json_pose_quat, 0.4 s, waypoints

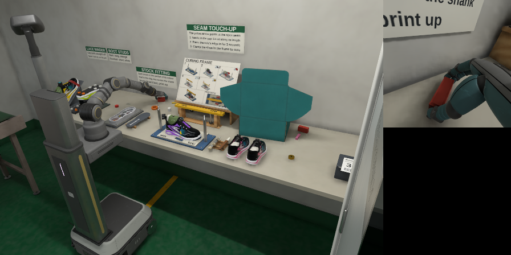R 751 26 29, 47 33 -82, 57 -82 0, 58, tips 13 4 104, 18 75 106, 4 75 105. Base. Camera -909 -1337 922, 73 48 -48, 52 -85 -7
{"arm": {"position": [0.751, 0.026, 0.029], "rotation": [0.091, -0.910, -0.283, -0.288], "gripper": 0.058, "thumb": [0.013, 0.004, 0.104], "index": [0.018, 0.075, 0.106], "middle": [0.004, 0.075, 0.105]}, "base": [0.000, 0.000, 0.000]}

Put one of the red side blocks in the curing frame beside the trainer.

{"arm": {"position": [0.750, 0.025, 0.037], "gripper": 0.039, "thumb": [0.016, 0.043, 0.095], "index": [0.017, 0.050, 0.103], "middle": [0.004, 0.061, 0.103]}}
